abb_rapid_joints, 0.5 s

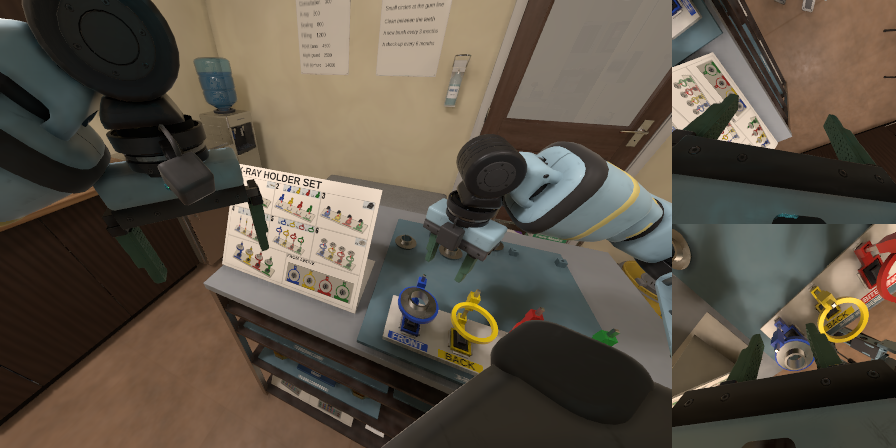R joints 88 79 -47 131 95 -107 -50, 357 -373 1032, 4 -4 -100, -98 -18 -3, 55. L joints 123 9 -66 91 101 -115 86, 432 4 1161, 0 0 -100, 0 100 0, 110. Torso joints 433. Base. Camera 178 -40 1358, 72 -37 -59, -45 -89 0
T_ROB_R: MoveAbsJ [88.2,78.6,-47.0,130.6,94.7,-107.4,-50.0], vmax, fine, tool0;
T_ROB_R: g_MoveTo 54.9;
T_ROB_L: MoveAbsJ [123.2,9.2,-65.9,90.7,100.5,-115.0,85.9], vmax, fine, tool0;
T_ROB_L: g_MoveTo 110.0;
Set_torso [432.5];
Set_base [0.0,0.0,0.0];

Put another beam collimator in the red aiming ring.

T_ROB_R: MoveAbsJ [81.9,88.3,-47.5,113.0,91.4,-100.1,-76.1], vmax, fine, tool0;
Set_base [0.1,-0.1,0.0];
